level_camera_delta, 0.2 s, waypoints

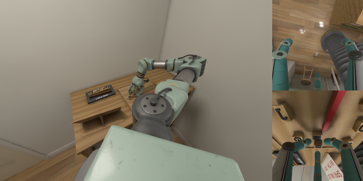R -18 509 514, -31 93 -18, 1 -18 -98, 41, tips 0 -28 146, 25 14 146, -25 14 147. L -429 325 -129, 0 100 0, 27 0 96, 142, tips 0 82 147, 71 -41 147, -71 -41 147. Base. Head -74 43. Camera 1413, 0 68 73, 100 0 0

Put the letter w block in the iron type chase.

R500504500500500500501t500500500i500500500m500499500 L500500500500500500500 B500500500
